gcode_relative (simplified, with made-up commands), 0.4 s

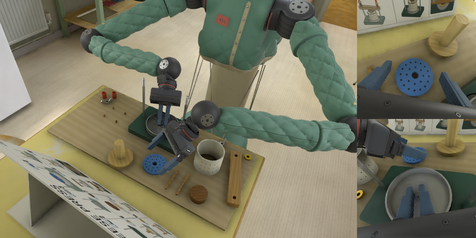R 714 0 52, 76 37 -54, 44 -90 0, 11. L 853 66 45, 57 -43 -70, -59 -80 0, 93. Base. Camera 1281 327 704, -65 -31 -69, -50 86 9

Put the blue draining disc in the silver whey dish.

T1 G91 G1 X0.0 Y-0.1 Z-3.0 A0.0 B0.0 C0.0 S0.0
T2 G91 G1 X1.0 Y-1.0 Z-12.8
